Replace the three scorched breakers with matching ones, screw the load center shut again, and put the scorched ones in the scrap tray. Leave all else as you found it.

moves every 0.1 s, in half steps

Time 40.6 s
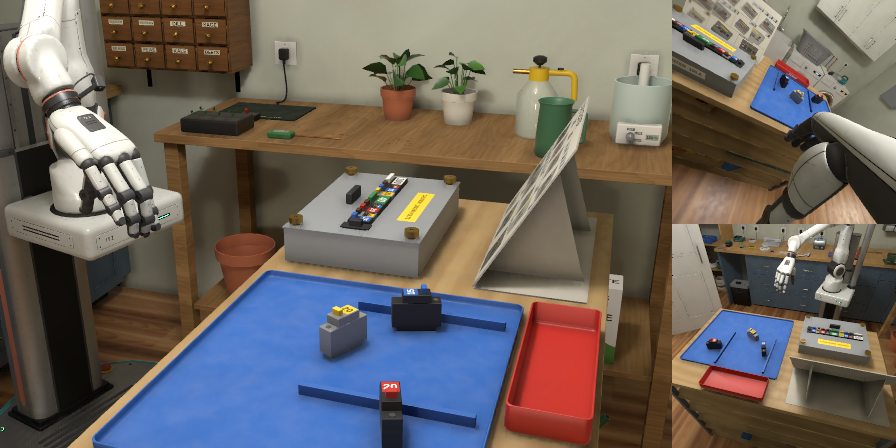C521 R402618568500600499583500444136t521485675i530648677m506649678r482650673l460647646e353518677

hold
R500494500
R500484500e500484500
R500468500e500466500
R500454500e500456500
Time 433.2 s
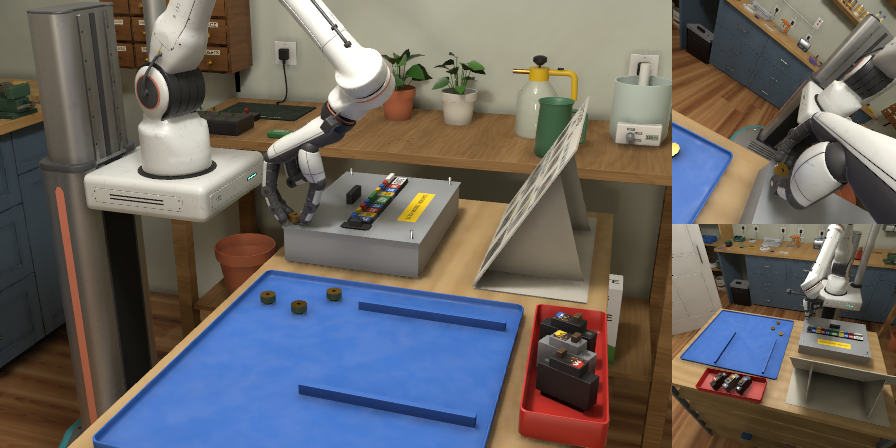C521 R480627590501600501406501534021t523547675i534590677m508589677r486561580l468559573e445502632

R495500504498396501500
R495500504498396501500t498505499
R496498501498396501500
R496498501498398501500
R494500502498396501500t498506498
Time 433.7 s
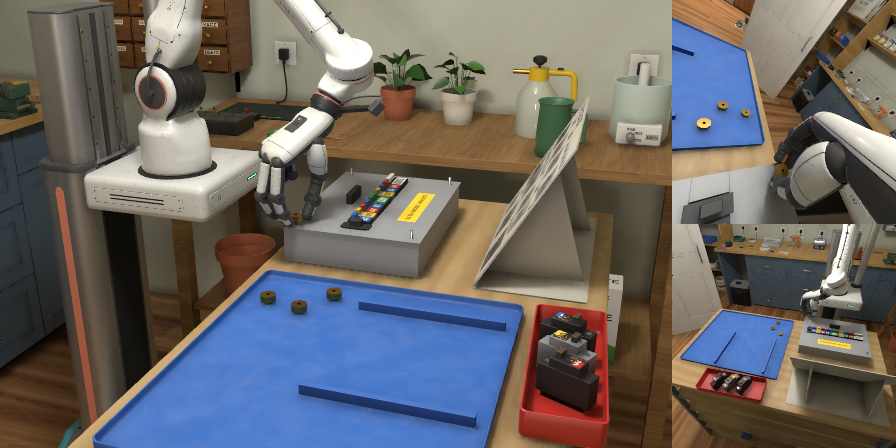C521 R480627590501600501419501441022t523546676i534590677m508589677r486561580l468559573e433495647

R494500502498402501500t497499500i499499500m501500501r501497514l501496512
R493500501498434501500t498497501i499497501m501498502
R494500500499468498500t498497501m500497501
R497500500499490498500i500496500m500495500r499500503l501500503
Rt500502499i500499499m500499499
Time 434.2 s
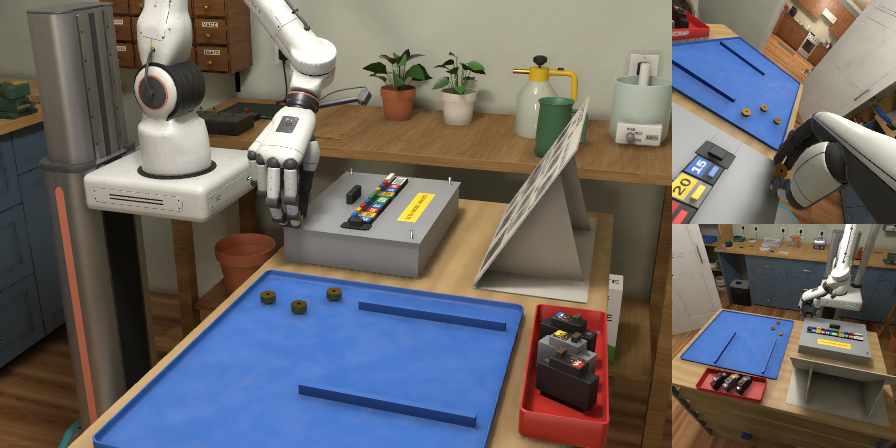C521 R479627590500600501459501409023t522543677i533587678m509587678r487557593l469555584e419492653

Rt500506499i500498499m500498499r500500499l501500499
Rt501511498i499497499m500497499r500500496l501501496
Rt501513497i499495499m500496498
Rr500500496l501501496
R499498498500524500500t501513496i500495498m500495498r500500496l501501496
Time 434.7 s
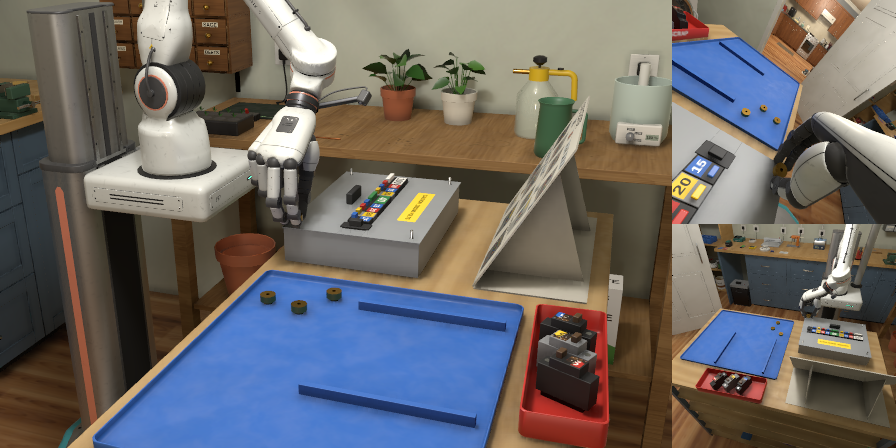C521 R479627591500600500459500409019t522545676i533585678m509585677r486557590l470556581e420492653

R499498496500566500500t501512497r500500496
R500498497498596501500i499495499r500501496l500501497
R500498497500606503500t502513497r500501496l500501497
R499498498501606502500r500501496l500501497
R499498498502606499500
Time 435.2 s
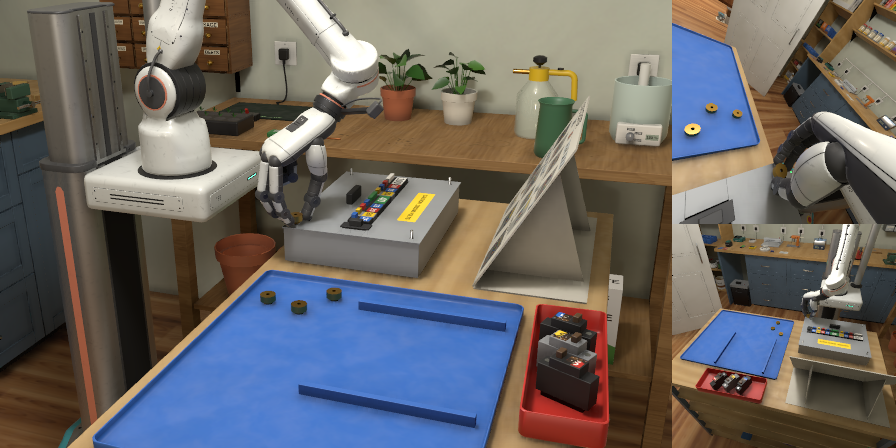C521 R480627591500600499409499459018t520545676i533584678m509584677r486558584l470558576e438497643

R499500498502608499500r499501497l500501497
R499498498502606499500
R499498498502606499500
R499498498502608499500t504513496r500502499l500501499
R497498500502608499500
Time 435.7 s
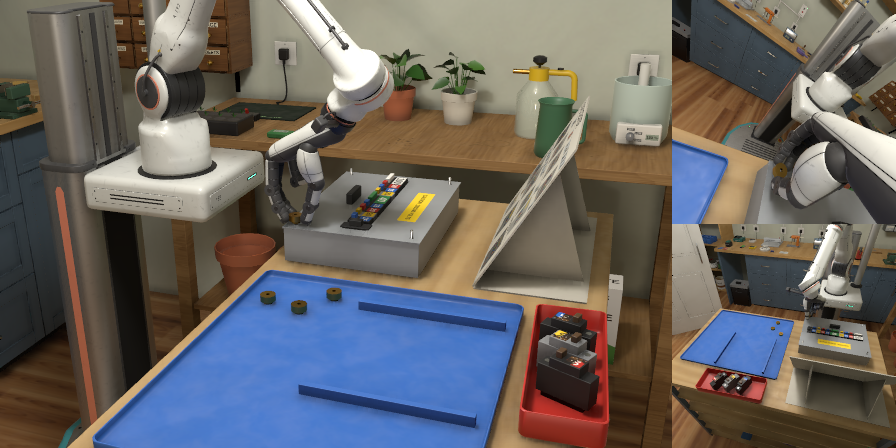C521 R480627590499600499422500563018t520545676i533584678m509584677r486559580l469559572e445503628

R497498500502606499500
R497498500502582499500t502506499i500498499m500498499
R497498500500542497500t499500500i500499500m500500501r500499500l500499500
R496498501500488497500t500499500i500501500m500501500
R497498500500434497500t500499500i500502500m500502500
